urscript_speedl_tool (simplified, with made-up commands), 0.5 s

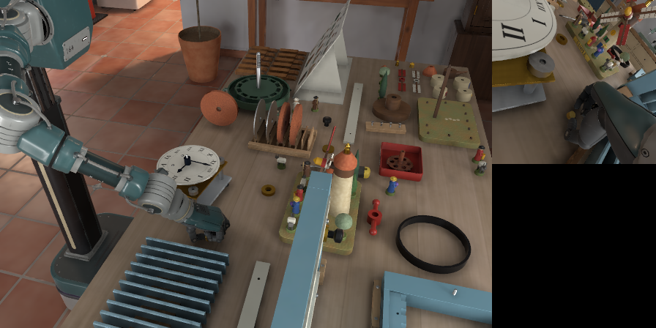R -108 816 733, 0 100 0, 96 0 30, 9, tips 17 30 106, 17 65 108, 6 43 74, -10 40 66, -22 39 60. Base. Camera 1622, -1 62 79, 100 2 0

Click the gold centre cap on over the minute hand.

speedl(in_tool([0.001, -0.001, 0.010, 0.00, 0.00, 0.00]), a=5)
rq_move(252)
set_thumb([0.002, 0.006, 0.001])
set_index([0.003, -0.014, 0.001])
set_middle([0.000, 0.000, 0.000])
set_ring([0.000, 0.000, 0.000])
set_little([0.000, 0.000, 0.000])
set_base([0.000, 0.000, 0.000])
